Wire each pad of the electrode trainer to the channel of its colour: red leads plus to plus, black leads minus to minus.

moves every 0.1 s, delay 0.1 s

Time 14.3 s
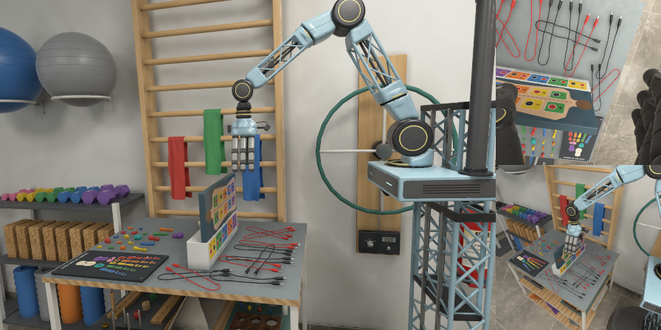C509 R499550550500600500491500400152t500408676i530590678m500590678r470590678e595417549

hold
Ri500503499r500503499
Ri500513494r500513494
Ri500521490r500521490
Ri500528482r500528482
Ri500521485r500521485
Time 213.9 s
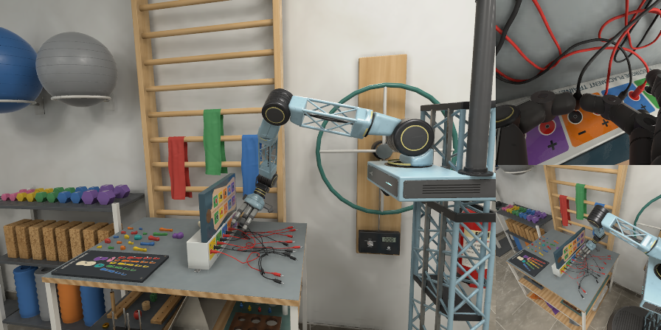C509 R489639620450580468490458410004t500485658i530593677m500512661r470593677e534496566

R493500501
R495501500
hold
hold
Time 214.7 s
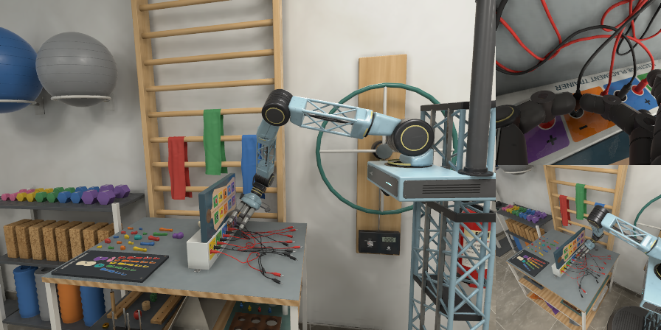C509 R486639620450581469490459410004t500485658i530594677m500512661r470595677e533497566

R495501500
hold
Rt500510493m500484490
Rt500512492m500481488
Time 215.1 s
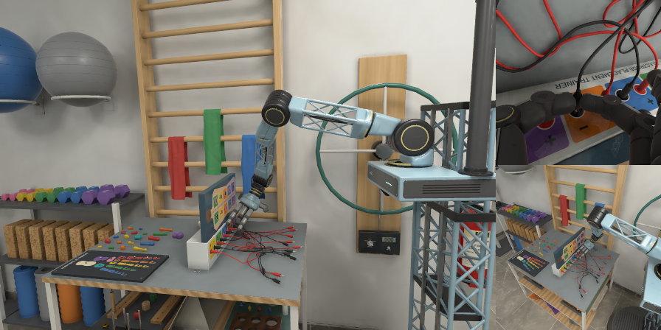C509 R485639620450581469489459410004t500485658i530594677m500512661r470595677e533497566

Rt500514491m500479486
Rt500515490m500476484
Rt500517488m500473481
R499499501500499501500
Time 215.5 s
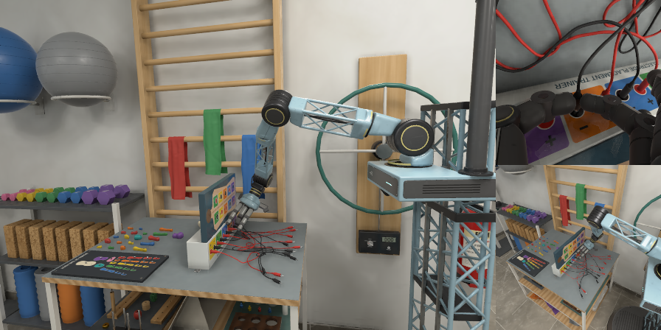C509 R485639620450581469489459410004t500485658i530594677m500512661r470595677e533497565

R498499500500498501500
R498499499500497501500
R498499498500497501500
R498498498
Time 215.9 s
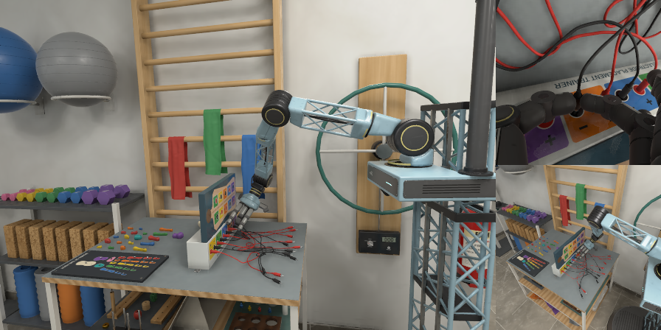C509 R485639620450580468492459409004t500485657i530594677m500512662r470595677e533497566

R497499498500498501500m500472479
R495499499
R494500499
R493499500t500515491m500471478
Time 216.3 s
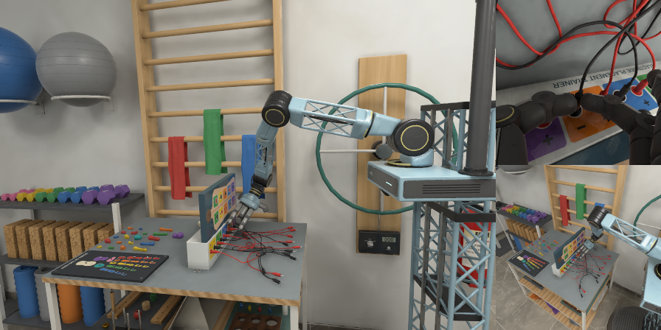C509 R484639620450580467494459409003t500486656i530594677m500513662r470595677e533498567

R494499499
R495499499
hold
hold
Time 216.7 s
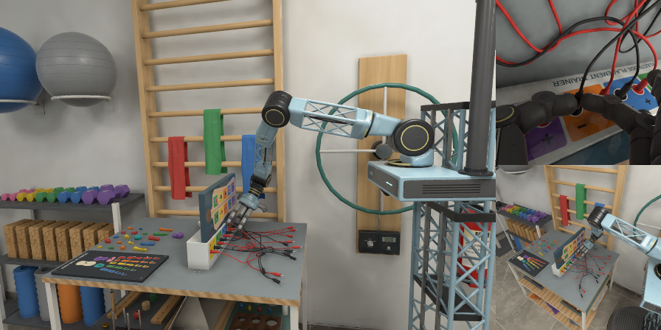C509 R483639620450580467494459409003t500486656i530594677m500513662r470595677e533498567

R495499499t500517490m500468474
R494499499m500467473
R495499499
Rt500513493m500474481
R496499499t500505498m500490495
Rt500499500m500500501
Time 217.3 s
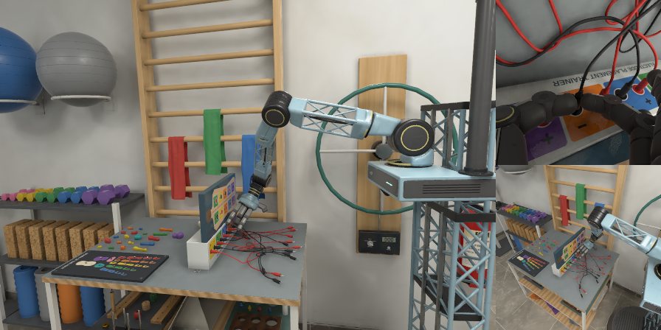C509 R483639620450580467494459409003t500486656i530594677m500513662r470595677e533498567

Rm500501500
Rt500498500
Rm500502500
Rt500496500m500504500
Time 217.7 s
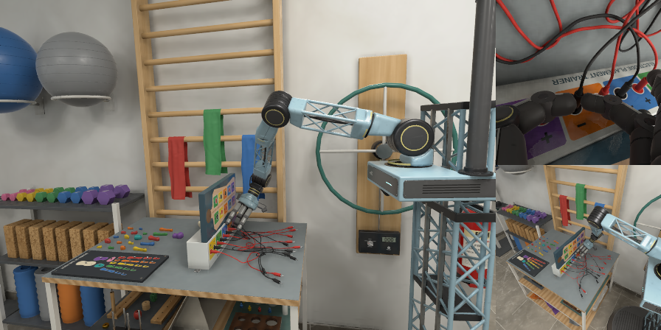C509 R483639620450580466495459409005t500485656i530594677m500513662r470594677e533498567

R498500499500501500500t500495501i500510495m500507499r500507497
Ri500519490m500505498r500521488
Rt500498501i500520489m500502498r500522486
R501500499t500499501i500516489r500521486
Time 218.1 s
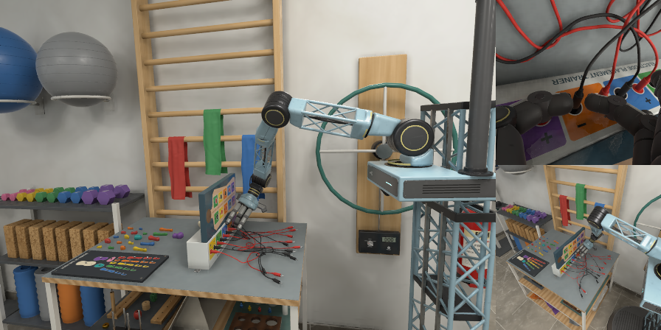C509 R482639620450580466495459409015t500481657i530607671m500519661r470606671e533498567

R508503497500502500500i500510492m500499499r500515488
R514506494500503501500i500505496r500509493
R511506495500503501500i500506495
R505504498r500503497
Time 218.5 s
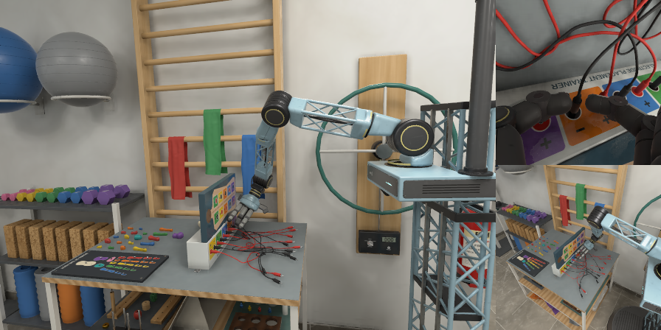C509 R485640618449579467494459409015t500480657i530615665m500518660r470622659e533498566

R500502500i500505496r500502498
Ri500505496
R500500500r500503497
Rt500503500i500505495m500496500r500502498
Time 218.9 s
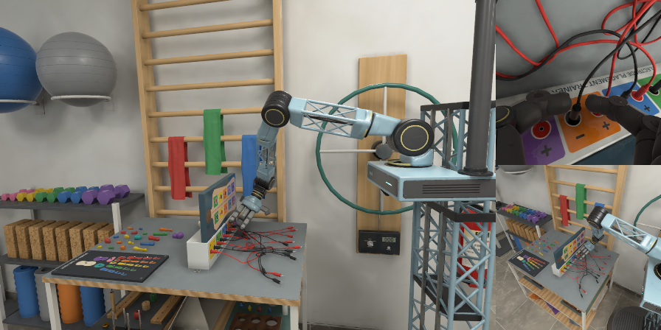C509 R486641618448579468492459409015t500480657i530621660m500518660r470623659e533498566

Rt500505500i500503497m500495500
Rm500495500
Rt500504500m500495500
Rt500503500m500495500
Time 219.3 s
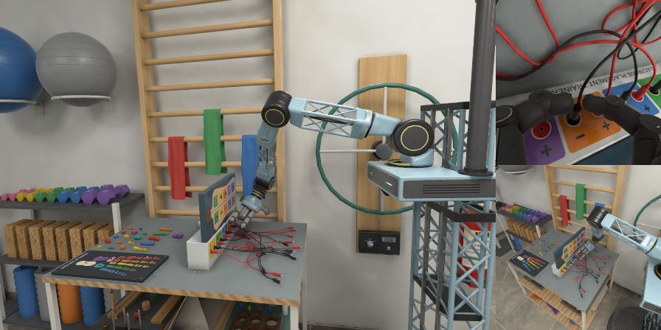C509 R486641618448579468492459409006t500484657i530624657m500514660r470622660e533498566

Rt500503500m500495500
Rt500504500m500500499
Rt500506496i500497502m500488493r500501499
Rt500513491i500493506m500477484r500498502
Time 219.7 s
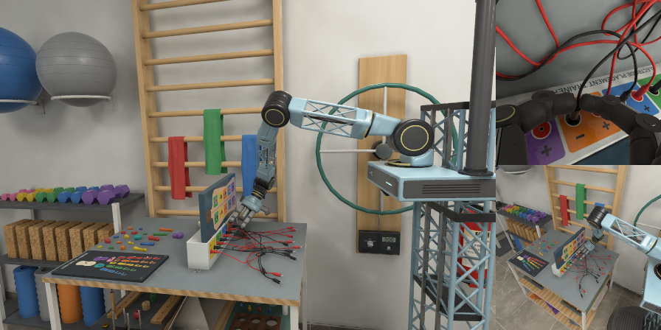C509 R486641618448579468492459409002t500486658i530624657m500512661r470622660e533498566

Rt500518487i500493506m500469477r500494505
R498500500i500492506r500492506
R495499501i500492506r500491507
R492498502i500492506m500471479r500493505
